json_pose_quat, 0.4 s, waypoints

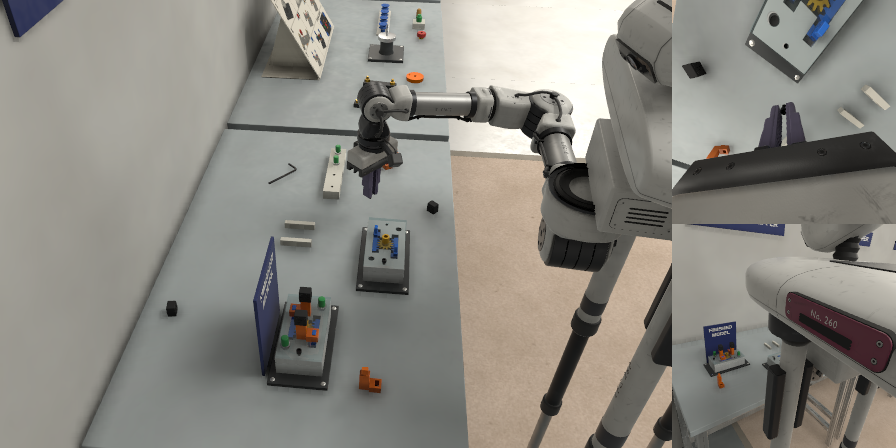R 626 -268 96, 1 -1 -100, 58 81 0, 8. Base. Camera 474 860 952, 15 -75 -64, -98 -20 0
{"arm": {"position": [0.626, -0.268, 0.096], "rotation": [0.005, 0.304, 0.953, -0.003], "gripper": 0.008}, "base": [0.000, 0.000, 0.000]}

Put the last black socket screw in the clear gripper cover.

{"arm": {"position": [0.599, -0.236, 0.102], "rotation": [0.004, 0.154, 0.988, -0.001], "gripper": 0.000}}
